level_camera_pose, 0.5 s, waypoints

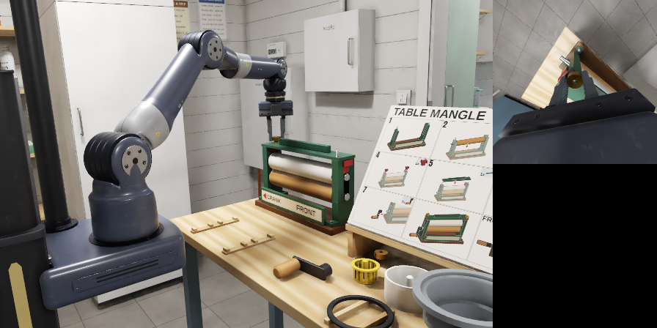R 91 205 1351, 0 100 0, 100 0 -1, 29. Base. Camera 430, -1 21 98, 100 5 0
R523551588500600500600500499029 B500500500

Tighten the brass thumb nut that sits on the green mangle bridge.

R523551588500600500591500458020
